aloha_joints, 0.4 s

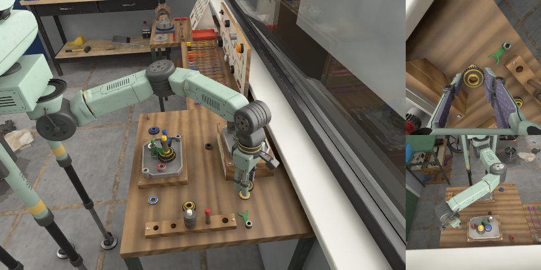R joints -14 102 91 74 79 92 -12, 788 -241 71, 1 0 -100, -74 -68 -1, 43. Torso joints 619. Base. Camera 602 -745 708, 9 76 -65, 99 -15 -3
[-0.250, 1.782, 1.582, 1.291, 1.372, 1.613, -0.216, 0.36, 0.619, 0.000, 0.000, 0.000]

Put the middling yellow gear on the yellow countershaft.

[-0.464, 1.845, 1.459, 1.661, 1.291, 1.655, -0.328, 0.28, 0.618, 0.000, 0.000, 0.000]
